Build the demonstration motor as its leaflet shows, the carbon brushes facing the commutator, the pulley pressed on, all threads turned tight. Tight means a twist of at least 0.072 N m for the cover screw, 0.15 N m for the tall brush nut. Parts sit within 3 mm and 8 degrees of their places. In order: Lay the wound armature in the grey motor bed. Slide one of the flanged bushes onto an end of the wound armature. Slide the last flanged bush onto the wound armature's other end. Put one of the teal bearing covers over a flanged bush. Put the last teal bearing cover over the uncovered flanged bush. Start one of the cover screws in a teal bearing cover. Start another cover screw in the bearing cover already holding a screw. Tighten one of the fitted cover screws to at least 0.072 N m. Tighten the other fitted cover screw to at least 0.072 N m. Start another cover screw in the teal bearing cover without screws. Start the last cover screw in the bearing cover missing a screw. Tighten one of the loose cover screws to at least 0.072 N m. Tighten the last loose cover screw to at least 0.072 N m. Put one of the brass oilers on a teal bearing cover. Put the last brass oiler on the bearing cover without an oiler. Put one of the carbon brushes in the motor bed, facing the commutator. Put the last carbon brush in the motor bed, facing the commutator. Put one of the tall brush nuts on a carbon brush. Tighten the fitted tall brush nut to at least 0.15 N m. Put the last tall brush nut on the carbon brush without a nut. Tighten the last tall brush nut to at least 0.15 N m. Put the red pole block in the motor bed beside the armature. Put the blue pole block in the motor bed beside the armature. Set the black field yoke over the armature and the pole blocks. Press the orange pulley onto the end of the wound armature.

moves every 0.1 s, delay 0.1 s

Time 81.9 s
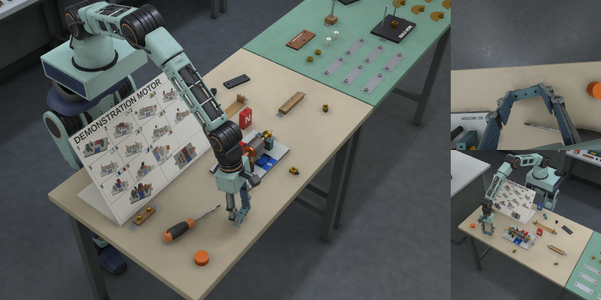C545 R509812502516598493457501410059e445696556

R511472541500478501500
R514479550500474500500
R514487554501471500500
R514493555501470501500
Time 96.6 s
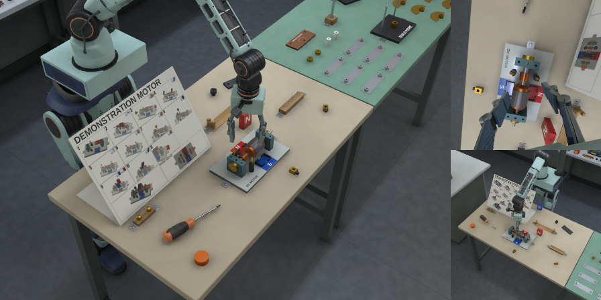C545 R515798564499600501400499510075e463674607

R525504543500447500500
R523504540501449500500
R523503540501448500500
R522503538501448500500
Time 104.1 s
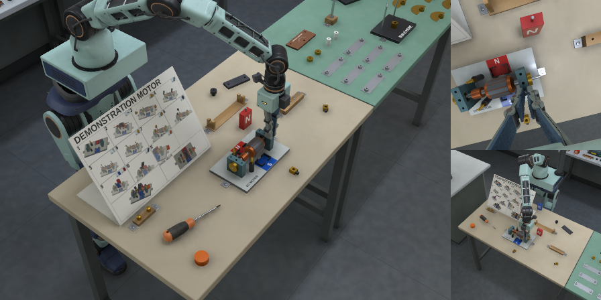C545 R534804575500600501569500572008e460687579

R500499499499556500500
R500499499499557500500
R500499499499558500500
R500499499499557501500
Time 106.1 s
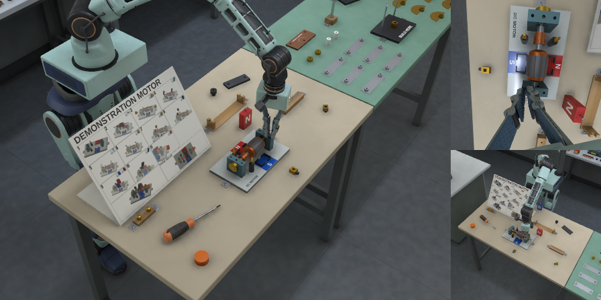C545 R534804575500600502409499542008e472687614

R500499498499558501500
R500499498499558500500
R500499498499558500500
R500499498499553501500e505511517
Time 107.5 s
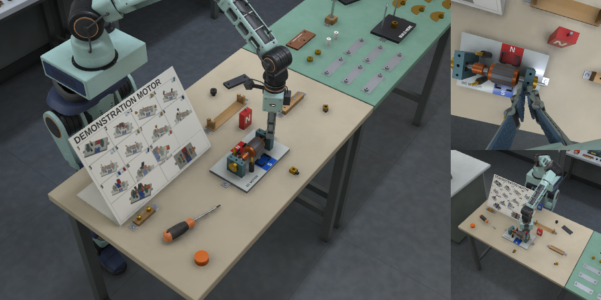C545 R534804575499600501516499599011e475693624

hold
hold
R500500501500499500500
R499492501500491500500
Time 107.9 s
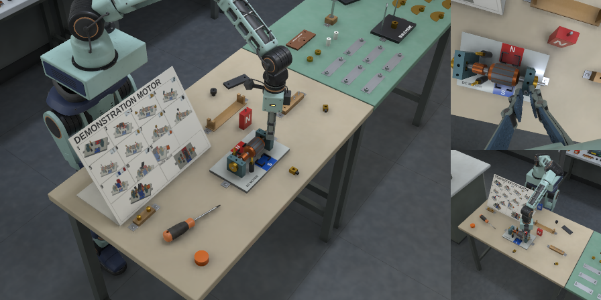C545 R534804575499600501515499599016e475693624

R498483501500480500500
R496482503500467500500
R494487507500457500500
R493492510500452500500
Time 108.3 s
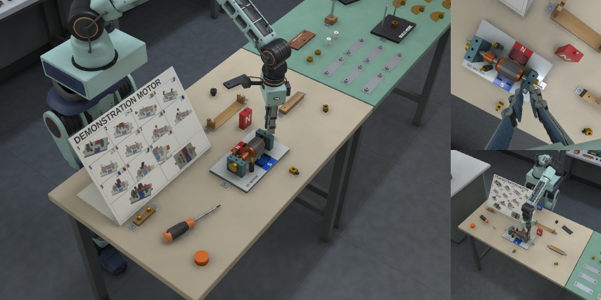C545 R533798576500600501477499597016e473688624

R492495511500450500500
R492498510500449500500
R492499509500449500500
R492499509500450500500
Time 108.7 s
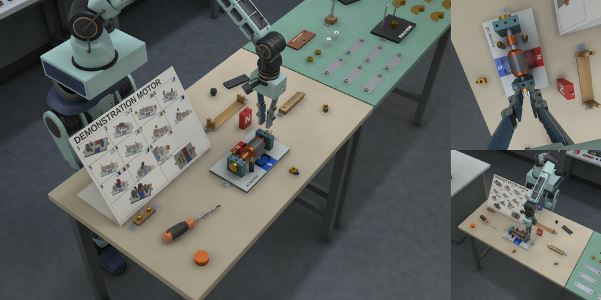C545 R529796581500600500416500555016e468680621

R493499510500450501500
R493500509500451501500
R493500509501449500500e493491492
R493499509501450500500e492491492
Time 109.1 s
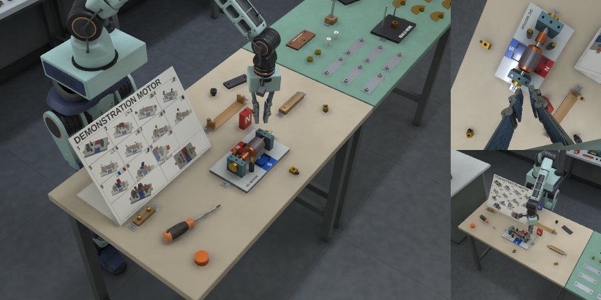C545 R526796585500600500404500472016e463673617

R492500510500449500500
R493500509500450500500
R493500509500451501500
R492500511500450501500
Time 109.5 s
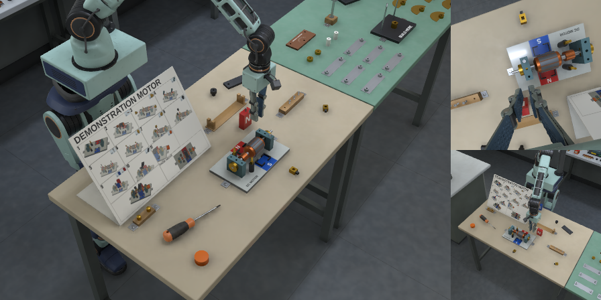C545 R523796589500600500443500418016e460670613

R491500512501451500500
R489500513501452500500
R489500513500454500500
R493499509500470500500
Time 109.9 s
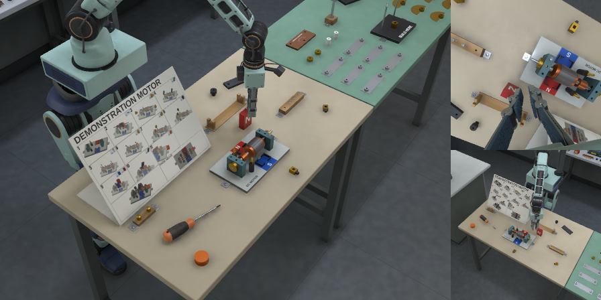C545 R518796594500600500514500401016e457667609

R497500504
hold
R500500500500500500500
R500500500
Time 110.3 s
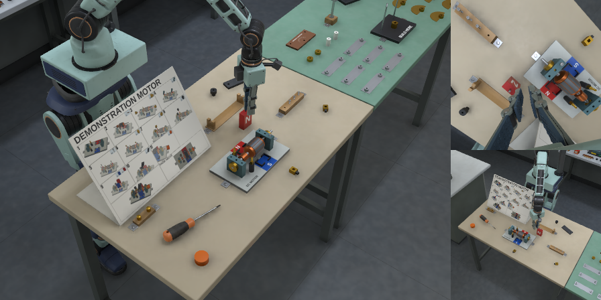C545 R517796596500600500532500405016e455666607

hold
B500502500
B501506500
B502512500
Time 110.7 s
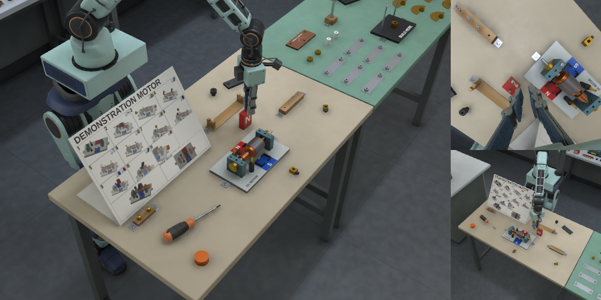C545 R517796596500600500532500405016e455665608

B503518500
B504522500
B504526500
B504530500
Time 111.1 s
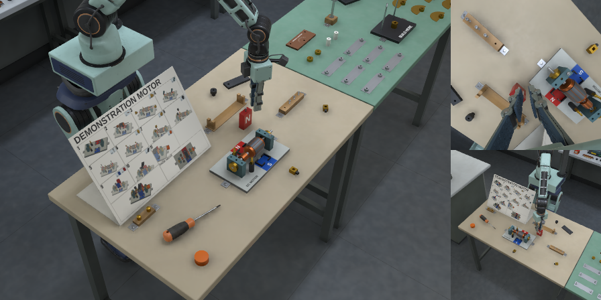C545 R524796602500600500532500405016e460665612

B505532500
B506534499
B506535499
B505535500
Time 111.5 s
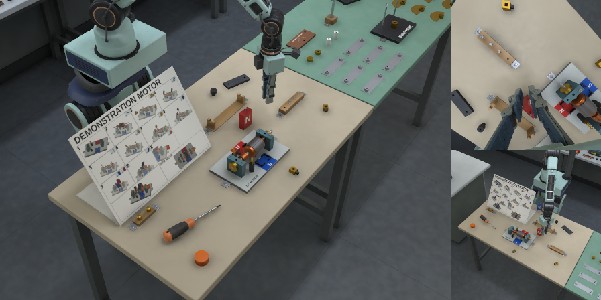C545 R534796612500600500532500405016e471665622

B505535500
B505535500
B505533500
B505530500
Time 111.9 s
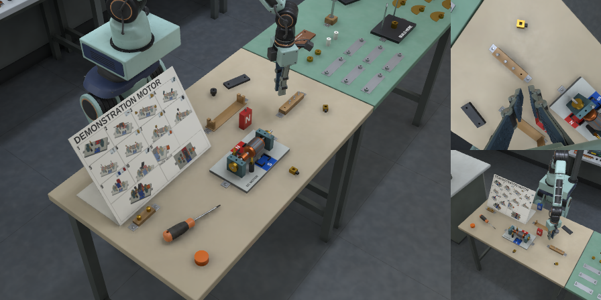C545 R547796624500600500532500405016e485666635

B504525500
B503521500
B503516500
B502512500
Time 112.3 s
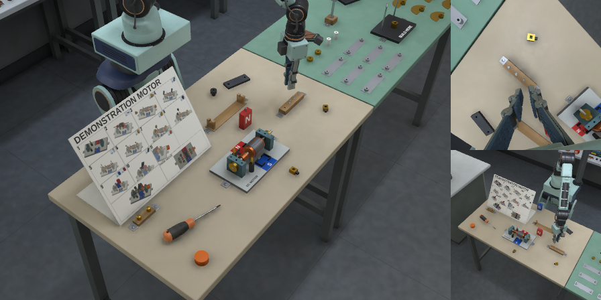C545 R554796630500600500532500405016e491666641

B501506500
hold
hold
hold
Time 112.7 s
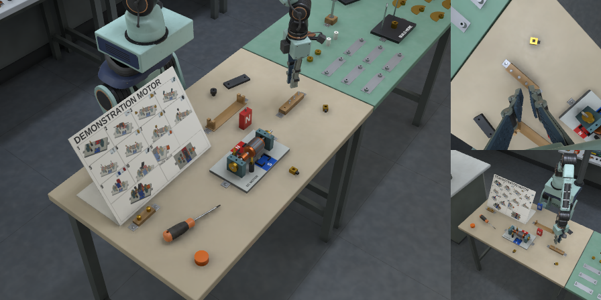C545 R555796631500600500532500405016e493666643

hold
R500507500
R499515500
R499520500
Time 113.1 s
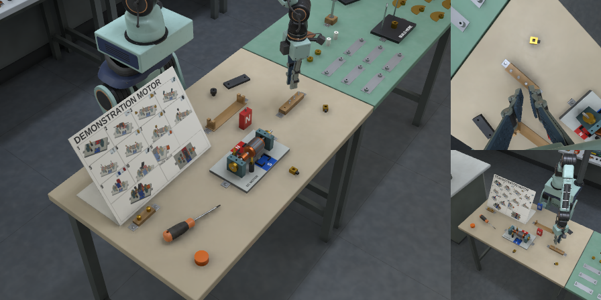C545 R555798631500600500532500405016e494666643

R499521500
R500519500
R500515500
R500510500
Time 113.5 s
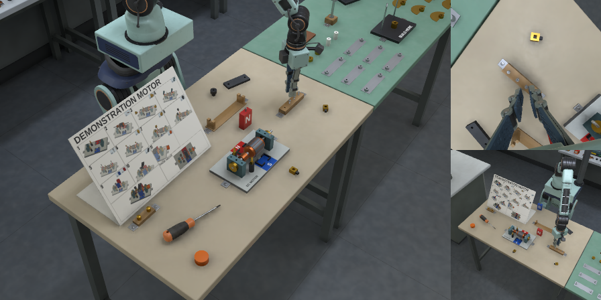C545 R555807631500600500532500405016e498671642

R500504500
hold
hold
R500508500
R500515499
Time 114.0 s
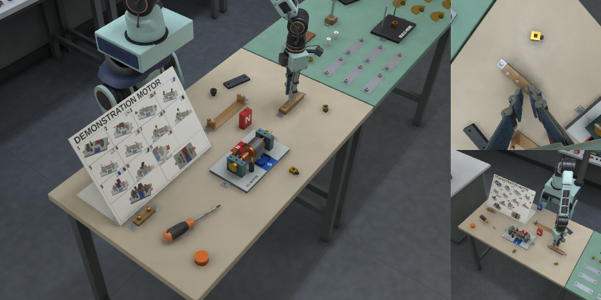C545 R555809631500600500532500405016e500673641

R500515499
R500510500
R499506500
R500502500
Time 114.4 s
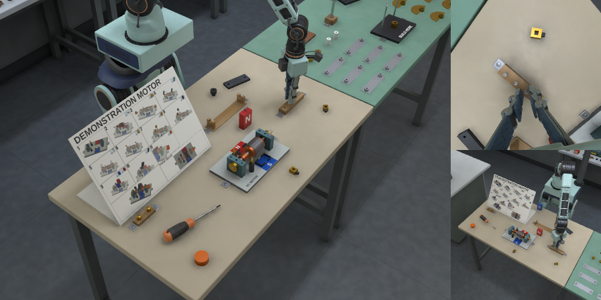C545 R555814631500600500532500405016e502676641

hold
hold
R500500500500500500484
hold
hold
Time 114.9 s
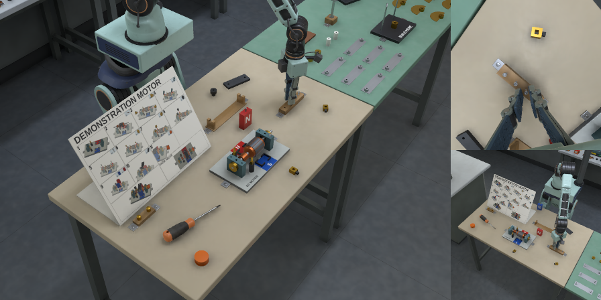C545 R555815631500600500532500405015e502676641

hold
hold
hold
R500494500
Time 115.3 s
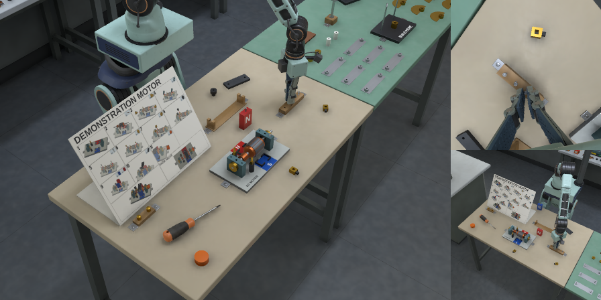C545 R555815631500600500532500405008e502676641

R500485500500499500500
R497477495501492500500
R491472485501481501500
R484474474500471501500
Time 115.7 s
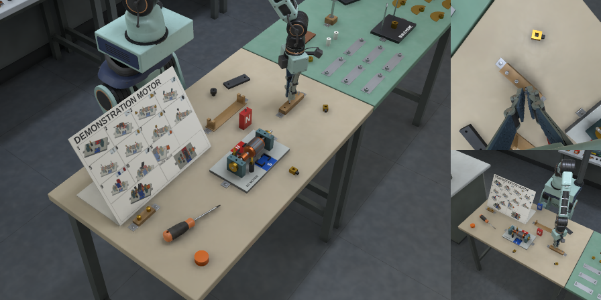C545 R554809630500600500537500407008e499672640

R478481464500461500500
R476488460501455500500
R477490461501454500500
R478491463500454500500
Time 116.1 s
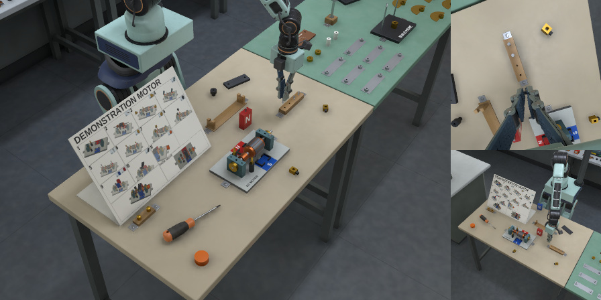C545 R546800616500600501580500440008e488666628

R478491463500453500500
R478491462500453500500
R477491462500454500500
R477492461500456500500e474499477
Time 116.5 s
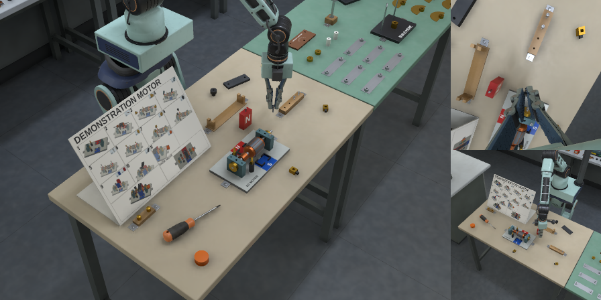C545 R536796600500600501600500507008e476664614

R478494463500463500500
R483500470500473500500
R488509481500482500500
R494512490500490500500
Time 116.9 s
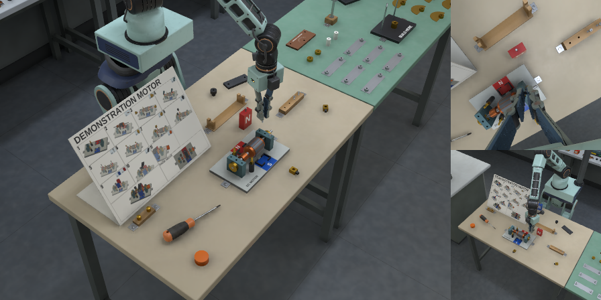C545 R526794583500600501579500561008e465666603

R498508496499496500500
hold
R500500501
hold
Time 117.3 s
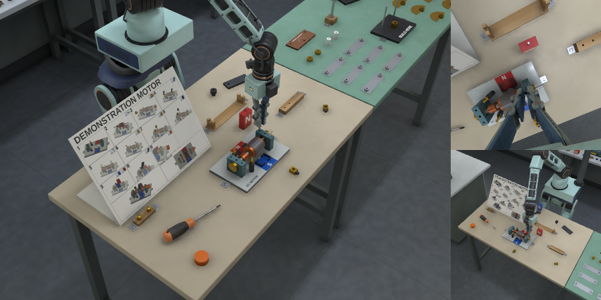C545 R525797582500600501575500566008e465667602

hold
hold
R500502500
R501505499
R501506499
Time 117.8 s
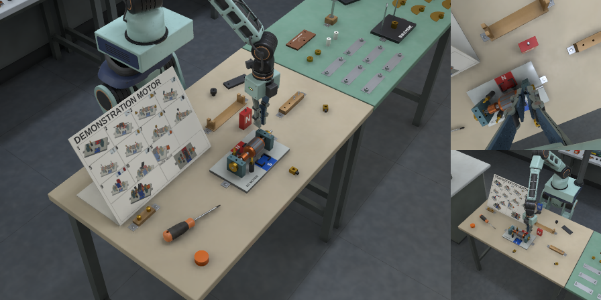C545 R525798582500600500575500566008e466667602

R500505500
R499504500
R499505500
R500505500
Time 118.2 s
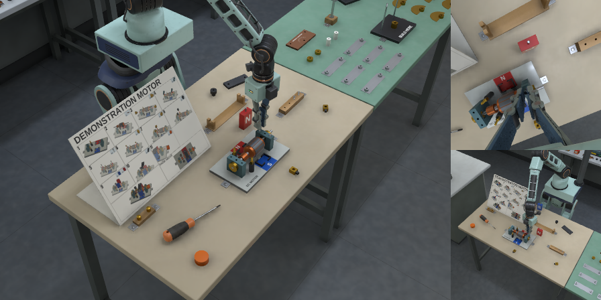C545 R525800582500600500575500566008e467668601

R500505500
R500504500
R500504500
R500505500
